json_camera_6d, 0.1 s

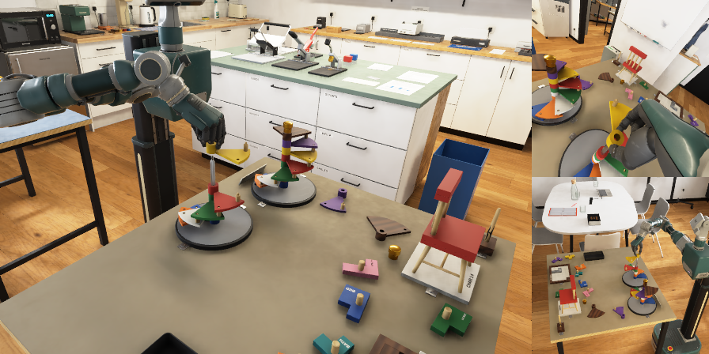R -134 -84 922, 4 75 66, 95 18 -27, 11, tips 15 27 124, 15 62 126, 7 45 62, -10 43 56, -22 42 51. Base. Camera 623, 4 -88 -48
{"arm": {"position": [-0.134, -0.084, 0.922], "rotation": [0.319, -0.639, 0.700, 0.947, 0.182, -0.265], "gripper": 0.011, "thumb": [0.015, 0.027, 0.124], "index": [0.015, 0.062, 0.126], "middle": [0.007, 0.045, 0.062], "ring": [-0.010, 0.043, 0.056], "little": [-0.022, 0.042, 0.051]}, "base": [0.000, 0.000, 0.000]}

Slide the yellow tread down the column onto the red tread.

{"arm": {"position": [-0.134, -0.079, 0.925], "rotation": [0.322, -0.637, 0.701, 0.946, 0.180, -0.271], "gripper": 0.000, "thumb": [0.021, 0.064, 0.107], "index": [0.023, 0.023, 0.105], "middle": [0.007, 0.045, 0.062], "ring": [-0.010, 0.043, 0.056], "little": [-0.021, 0.042, 0.051]}, "base": [0.000, 0.000, 0.000]}
